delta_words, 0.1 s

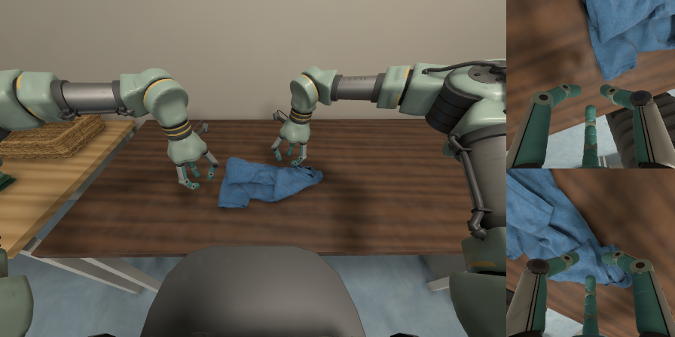R 122 394 449, -8 100 2, 99 7 12, 40, tips 0 -28 147, 24 14 146, -24 14 147. L -154 371 330, 11 99 -3, 98 -10 16, 34, tips 0 25 147, 21 -13 147, -21 -13 147. Base. Head 0 45. Camera 1286, 0 71 70, 100 0 0

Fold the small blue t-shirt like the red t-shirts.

R left 2 down 10 away 1 tipnear 1 cw 3 tipright 1 open 1t500501500i500500500m500500500 L right 16 down 22 near 9 tipaway 1 cw 9 tipleft 2 close 1t500500500i500500500m500500500 B500500500
